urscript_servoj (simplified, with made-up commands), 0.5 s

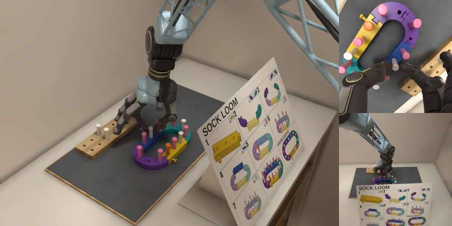R joints 13 53 -12 89 25 37 -77, 784 -242 74, 10 7 -99, 79 60 12, 14, tips 0 -20 176, 30 98 174, 0 17 178, -30 98 175. Torso joints 554. Base. Camera 205 522 823, 45 -67 -59, -82 -57 2
servoj([0.2213, 0.9308, -0.2030, 1.5509, 0.4423, 0.6448, -1.3450])
rq_move(232)
set_thumb([0.000, -0.020, 0.176])
set_index([0.030, 0.098, 0.174])
set_middle([0.000, 0.017, 0.178])
set_ring([-0.030, 0.098, 0.175])
set_torso([0.554])
set_base([0.000, 0.000, 0.0000])

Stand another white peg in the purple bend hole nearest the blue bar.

servoj([0.2013, 0.9031, -0.2145, 1.5365, 0.4208, 0.6856, -1.3260])
rq_move(221)
set_thumb([0.000, -0.023, 0.176])
set_index([0.030, 0.117, 0.163])
set_middle([0.000, 0.021, 0.178])
set_ring([-0.030, 0.115, 0.165])
